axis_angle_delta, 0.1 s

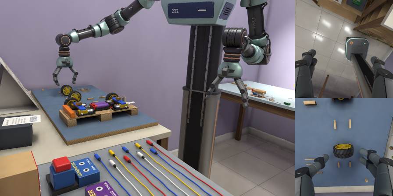R 362 -626 99, 0 0 -100, 94 -33 0, 72, tips 0 -45 145, 12 45 146, -12 45 147. L 257 252 148, 0 0 -100, 0 -100 0, 126, tips 0 75 145, 12 -74 147, -12 -74 147. Base. Camera 1135 504 379, -78 -56 -27, -59 81 4

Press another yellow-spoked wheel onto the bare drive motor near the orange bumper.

right position: -0.1 0.0 -2.4; rotation: -0.76 -0.63 0.13 0.1; gripper: 7.3; thumb: 0.0 -0.1 0.0; index: 0.0 0.0 0.0; middle: 0.0 0.0 0.0
left position: 0.0 0.0 0.0; rotation: -0.96 -0.28 -0.02 0.1
base: 0.0 0.0 0.0
